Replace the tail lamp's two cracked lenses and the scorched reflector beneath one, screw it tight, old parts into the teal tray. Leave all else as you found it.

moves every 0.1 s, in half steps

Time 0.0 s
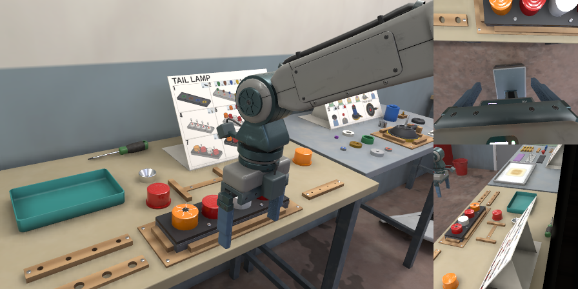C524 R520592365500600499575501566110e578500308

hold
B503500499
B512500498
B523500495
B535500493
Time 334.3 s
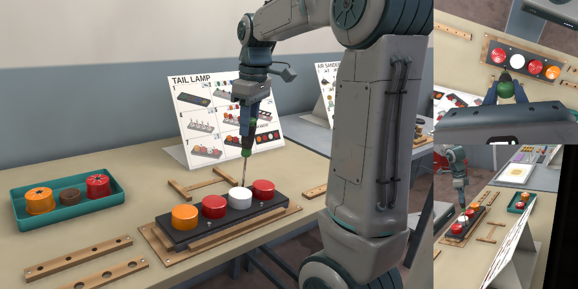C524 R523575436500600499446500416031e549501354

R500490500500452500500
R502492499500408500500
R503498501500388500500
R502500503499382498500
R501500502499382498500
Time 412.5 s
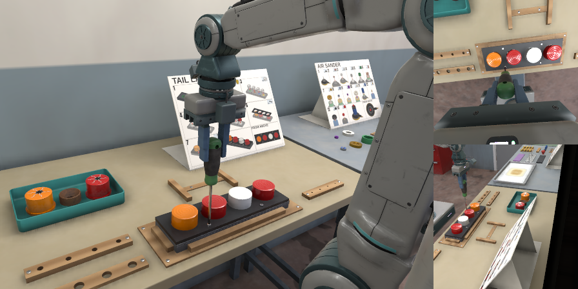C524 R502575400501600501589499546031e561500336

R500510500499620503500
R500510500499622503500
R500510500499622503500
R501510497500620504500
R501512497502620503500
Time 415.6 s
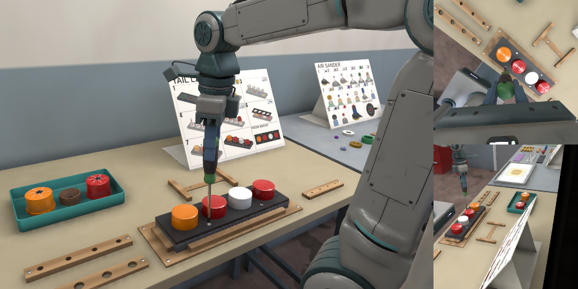C524 R502574399499600500507500600031e562500337

R499500498499382498500
R501500497500382500500
R500500496500382500500
R501500494502382499500
R502500496502384499500
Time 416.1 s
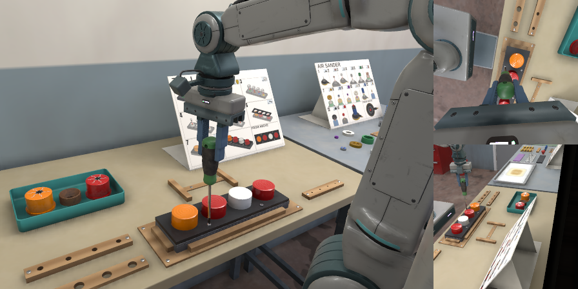C524 R501574398500600500414500551031e564500339

R503502498500392500500e514502510
R502510499499432498500
R500516500500482500500
R498512501500544500500
R497510502498592501500
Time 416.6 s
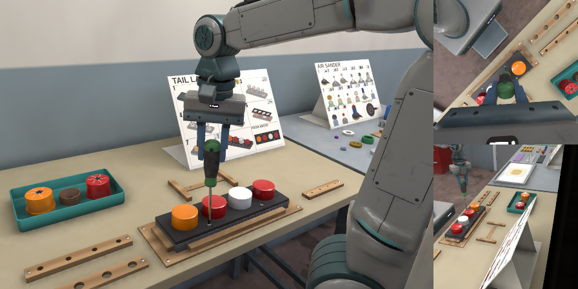C524 R502575398500600500401500516031e566500340

R498510504498616501500
R498510504501620502500
R499510503501620502500
R499510503498620501500
R501510502498620501500
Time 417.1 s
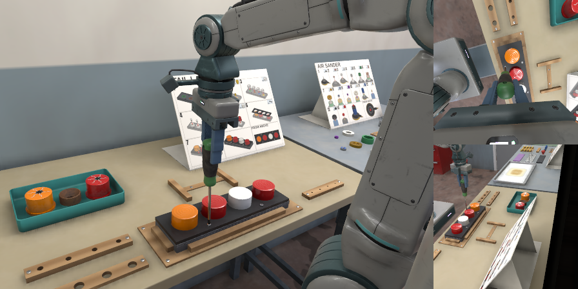C524 R502575399500600500467500595031e563500338

R500510500499620503500
R500510500499620503500
R500510500498620501500
R501510502497620502500
R501510502498620504500
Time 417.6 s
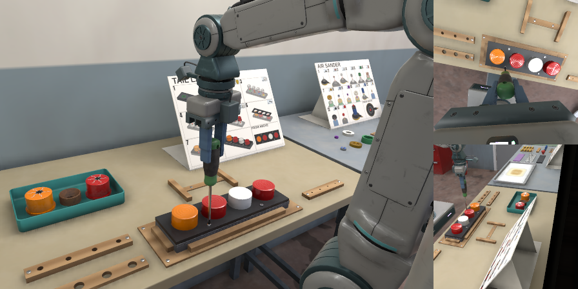C524 R502575400501600501569499572031e561500336

R500510500499620503500
R499510498499622503500
R500510500499622503500
R500510500500620504500
R499510498500620504500
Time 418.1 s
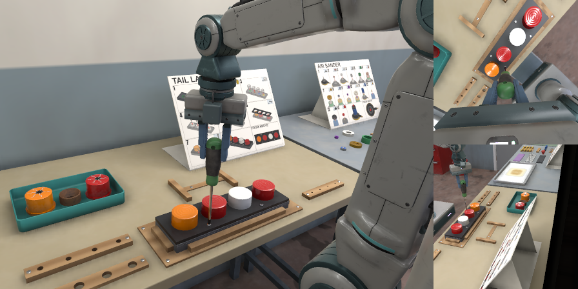C524 R503575399501600500598499481031e560500335

R499510498502620503500
R501510497502620503500
R501510497500620504500
R499510498499620503500
R496510498501612502500
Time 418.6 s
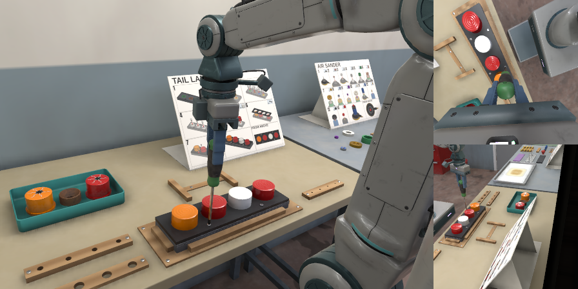C524 R503575398500600500517500401031e558500333

R497510499501572502500e503500501
R500510500501528502500
hold
hold
R498500501
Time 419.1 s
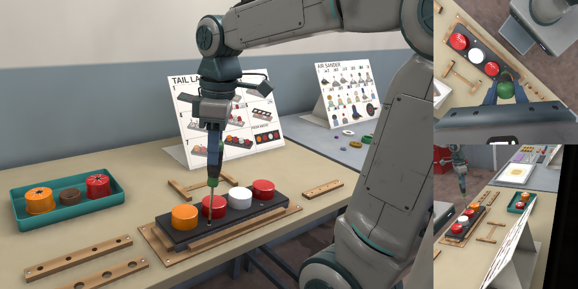C524 R503576398500600500485500401031e559500333

R498492501500494500500
R499490503500452500500
R501494502500408500500
R502498503500388500500
R500500504499382498500
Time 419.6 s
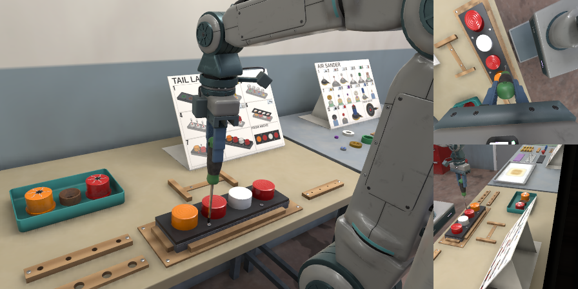C524 R503574399500600500541500409031e560500333

R500500504499382498500
R499500503499382498500
R499500503500382500500
R498500504500382500500
R497500502499384498500
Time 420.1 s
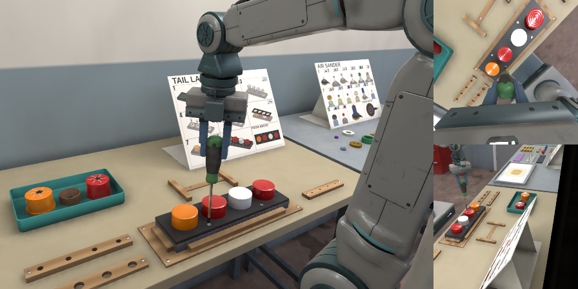C524 R503574400500600500599500485031e561500335

R496500500499384498500
R496500500500382500500
R497500499500382500500
R497500499502382499500
R496500498502382499500
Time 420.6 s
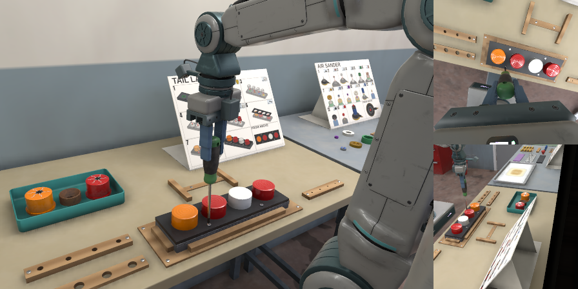C524 R502574400500600500549500587031e562500337

R498498497499382498500
R499498498499382498500
R499500498500382500500
R500500496500382500500
R501500494500382500500
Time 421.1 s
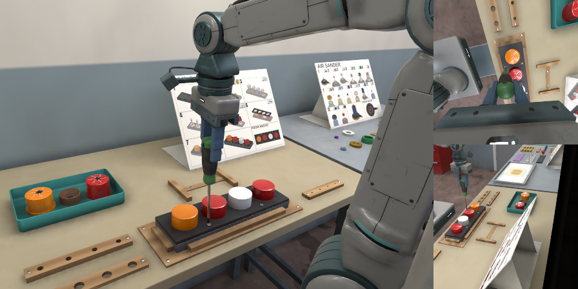C524 R501574399500600500444500583031e563500338

R501500497500384500500e514502510
R502500496502384499500
R502502496502390499500
R502508499500430500500
R500516500500484500500
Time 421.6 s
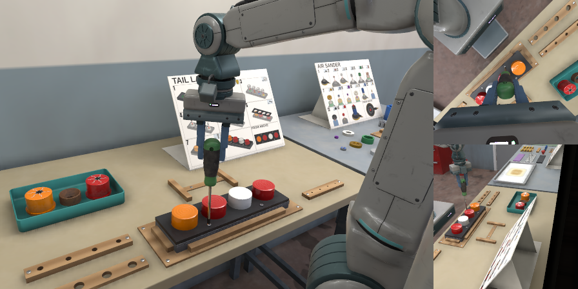C524 R502575398500600500400500503031e566500340

R498512501500546500500
R497512502498594501500
R498510504498614501500
R498510504499618503500
R499510503499620503500
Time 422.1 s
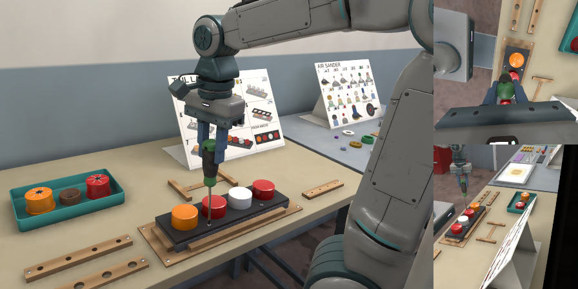C524 R502576399500600500430500572031e564500339

R499510503499620503500
R498510501498620501500
R500510500498620501500
R500510500499620503500
R500510500499620503500
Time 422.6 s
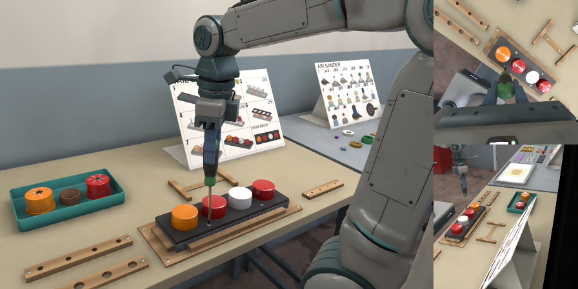C524 R502576399500600501532499595031e562500337

R500510500499620503500
R498510501498620504500
R501510502498620504500
R500510500499620503500
R500510500499620503500
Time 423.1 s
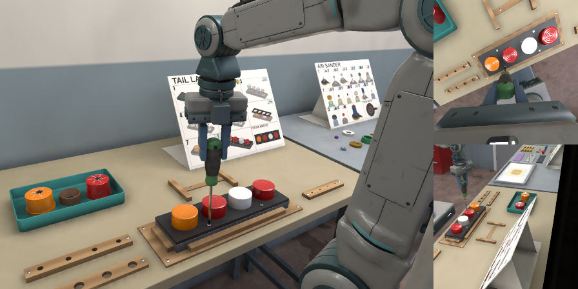C524 R503576400501600500597499525031e560500336

R500510500500620504500
R500510500500620504500
R499510498502620503500
R499510498501620502500
R499510498501620502500
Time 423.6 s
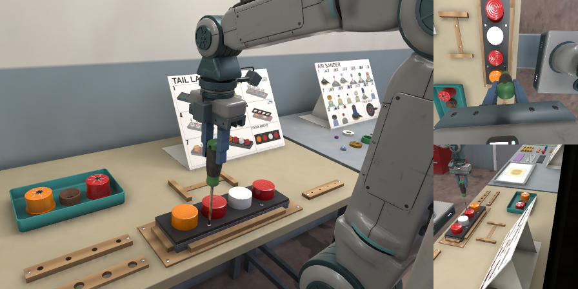C524 R503576399501600500557499418031e559500334

R499510498501620502500
R498510497501612502500e502500496
R499510498501572502500
R500510500501528502500
hold
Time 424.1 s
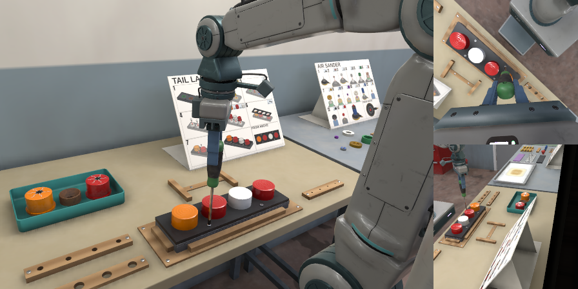C524 R503576398500600500485500401031e559500333

hold
R498500501
R498492501500494500500
R501490502500452500500
R502494503500408500500
